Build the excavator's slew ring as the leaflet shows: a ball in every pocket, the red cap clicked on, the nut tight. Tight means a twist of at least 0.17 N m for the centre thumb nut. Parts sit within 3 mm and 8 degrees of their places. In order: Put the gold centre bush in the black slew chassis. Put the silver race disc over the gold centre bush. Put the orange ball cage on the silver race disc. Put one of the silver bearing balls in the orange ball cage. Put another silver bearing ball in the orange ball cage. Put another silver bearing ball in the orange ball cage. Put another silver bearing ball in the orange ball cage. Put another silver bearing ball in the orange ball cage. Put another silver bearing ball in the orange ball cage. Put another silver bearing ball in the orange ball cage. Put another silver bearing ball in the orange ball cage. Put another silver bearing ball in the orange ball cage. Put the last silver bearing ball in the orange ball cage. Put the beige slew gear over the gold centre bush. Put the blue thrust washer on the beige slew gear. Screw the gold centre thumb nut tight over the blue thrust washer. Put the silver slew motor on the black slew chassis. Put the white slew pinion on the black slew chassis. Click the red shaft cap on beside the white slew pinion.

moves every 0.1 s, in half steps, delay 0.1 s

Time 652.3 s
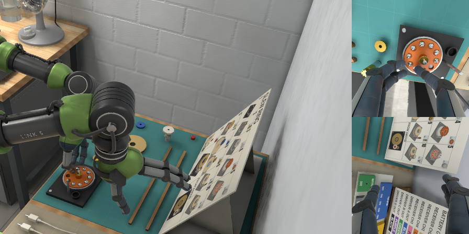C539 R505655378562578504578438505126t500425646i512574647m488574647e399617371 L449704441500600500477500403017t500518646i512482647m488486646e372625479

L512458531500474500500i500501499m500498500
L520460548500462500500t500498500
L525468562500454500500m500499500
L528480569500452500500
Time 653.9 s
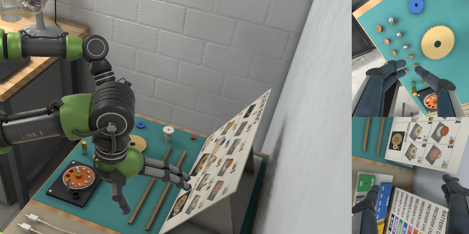C539 R505655378562578504578438505126t500425646i512574647m488574647e399617371 L467697482500600499565500424017t500518646i512483646m488484646e373625473

L514536537502468499500
L506530521502480499500
L501518507
hold
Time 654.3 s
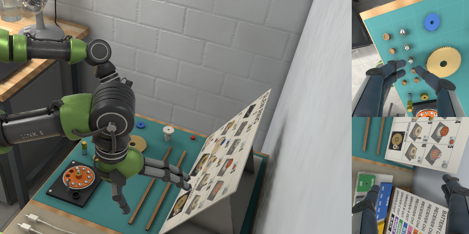C539 R505655378562578504578438505126t500425646i512574647m488574647e399617371 L470703488500600500578500437017t500518646i512483646m488484646e376625474

hold
hold
hold
hold
L499512498
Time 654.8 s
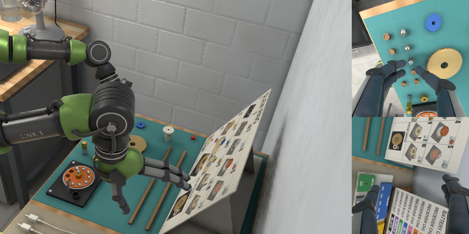C539 R505655378562578504578438505126t500425646i512574647m488574647e399617371 L470703488500600500578500438017t500518646i512483646m488484646e376625474

L497526500
L497532500
L497528500
L499516498
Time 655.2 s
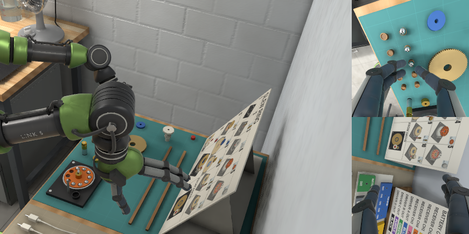C539 R505655378562578504578438505126t500425646i512574647m488574647e399617371 L470707488500600500578500438017t500518646i512483646m488484646e377625474

L499508498
hold
Lt500495500i500504500m500504500
Lt500494500
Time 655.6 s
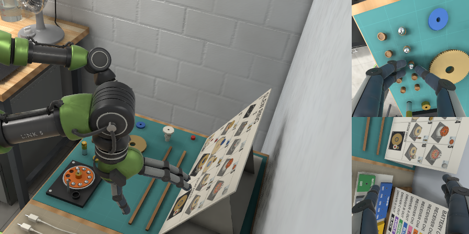C539 R505655378562578504578438505126t500425646i512574647m488574647e399617371 L470709488500600500578500438017t500518646i512483646m488484646e378626474

Lt500494500i500505500m500505500
Lt500494500i500505500m500505500
Lt500499499i500505500m500505500
Lt500500499i500500501m500505500
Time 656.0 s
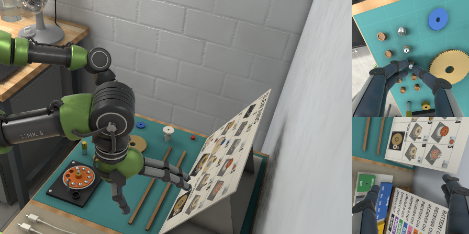C539 R505655378562578504578438505126t500425646i512574647m488574647e399617371 L470709488500600500578500438006t500512646i512488647m488489647e378626474

Li500499500m500505500
Lt500499500i500502499m500502500
Lt500496499i500504498m500501499
Li500504499
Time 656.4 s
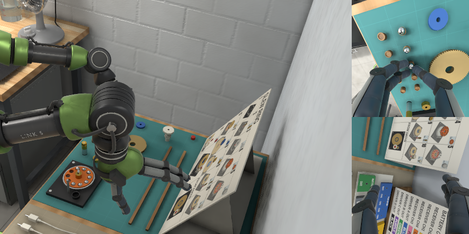C539 R505655378562578504578438505126t500425646i512574647m488574647e399617371 L470709488500600500578500438005t500513646i512488647m488494647e378626474

hold
hold
L497496500i500504499
L497486500
